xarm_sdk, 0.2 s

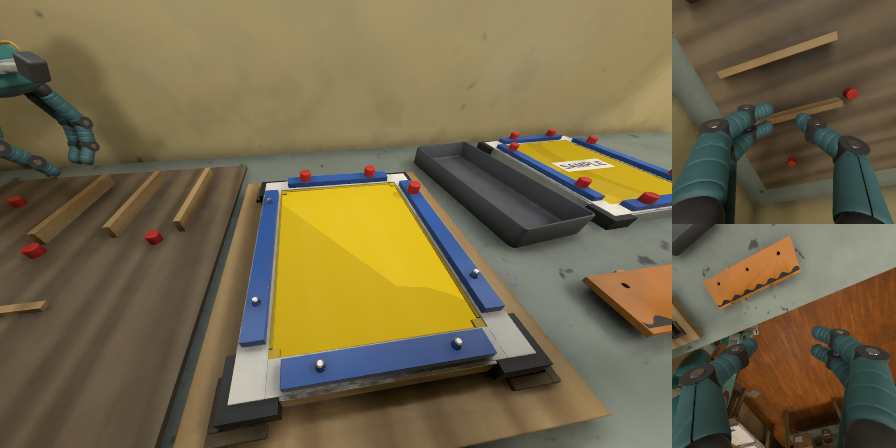R 334 -428 204, 0 0 -100, 1 -100 0, 60, tips 0 -39 145, 12 38 146, -12 38 146. L 418 481 95, 1 0 -100, -100 0 -1, 24, tips 0 21 146, 12 -20 146, -12 -20 147. Base. Head 12 41. Camera 190 17 246, 74 15 -66, 20 -98 0
right.set_servo_cartesian([334.2, -427.8, 203.9, 179.9, 0.1, 0.3])
right.set_gripper_position(401)
right.move_thumb(0.0, -38.6, 145.2)
right.move_index(11.5, 38.0, 146.5)
right.move_middle(-11.5, 38.1, 146.4)
left.set_servo_cartesian([418.4, 481.0, 95.3, -179.2, -0.1, -89.8])
left.set_gripper_position(161)
left.move_thumb(0.0, 21.3, 145.6)
left.move_index(11.5, -19.5, 146.1)
left.move_middle(-11.5, -19.8, 146.8)
base.move(0.0, 0.0, 0.0)
head.move(11.5, 41.4)

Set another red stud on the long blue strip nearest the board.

right.set_servo_cartesian([334.4, -427.9, 203.2, 179.8, 0.1, 0.3])
right.set_gripper_position(403)
right.move_thumb(0.0, -38.9, 145.2)
right.move_index(11.5, 37.9, 146.8)
right.move_middle(-11.5, 38.0, 146.7)
left.set_servo_cartesian([406.6, 543.9, 93.3, -179.2, -0.1, -83.8])
left.set_gripper_position(164)
left.move_thumb(0.0, 21.1, 145.8)
left.move_index(11.5, -19.2, 145.7)
left.move_middle(-11.5, -19.7, 146.8)
head.move(11.5, 41.3)
